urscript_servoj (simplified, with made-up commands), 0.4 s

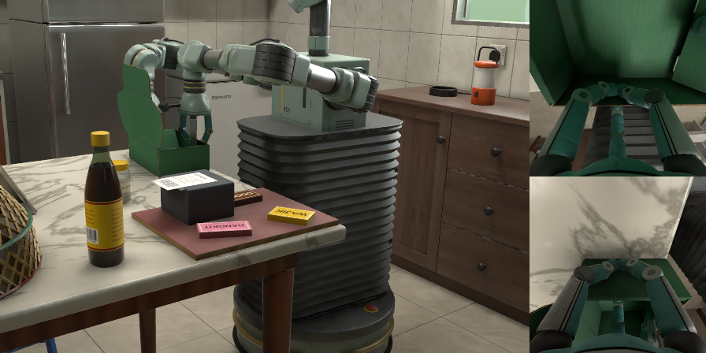R joints 101 30 -95 90 -107 100 60, 536 -114 34, 1 15 -99, -85 52 7, 30, tips 0 -7 148, 8 5 148, -46 27 147. L joints 107 19 -96 101 -107 103 -13, 458 36 53, 1 -1 -100, 48 -88 1, 0, tips 0 5 145, 6 -3 145, -8 -5 145. Torso joints 135. Base. Camera 1194 1570 453, -51 -81 -27, -85 53 2
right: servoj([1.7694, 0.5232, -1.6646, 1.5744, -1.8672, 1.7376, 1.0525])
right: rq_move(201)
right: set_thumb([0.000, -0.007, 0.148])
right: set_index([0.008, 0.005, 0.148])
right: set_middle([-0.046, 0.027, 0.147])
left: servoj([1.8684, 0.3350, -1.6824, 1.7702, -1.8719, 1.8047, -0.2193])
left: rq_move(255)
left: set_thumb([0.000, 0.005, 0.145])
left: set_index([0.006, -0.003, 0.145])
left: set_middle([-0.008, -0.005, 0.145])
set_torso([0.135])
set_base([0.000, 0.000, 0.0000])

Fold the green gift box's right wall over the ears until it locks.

right: servoj([1.7715, 0.5146, -1.6714, 1.5653, -1.8679, 1.7443, 1.0480])
right: rq_move(240)
right: set_thumb([0.000, 0.003, 0.142])
right: set_index([-0.004, -0.003, 0.140])
right: set_middle([-0.032, 0.019, 0.146])
left: servoj([1.8532, 0.3338, -1.6924, 1.7732, -1.8784, 1.7964, -0.2175])
left: rq_move(205)
left: set_thumb([0.000, -0.016, 0.130])
left: set_index([-0.021, 0.012, 0.121])
left: set_middle([0.021, 0.013, 0.121])
set_base([0.000, 0.000, 0.0006])
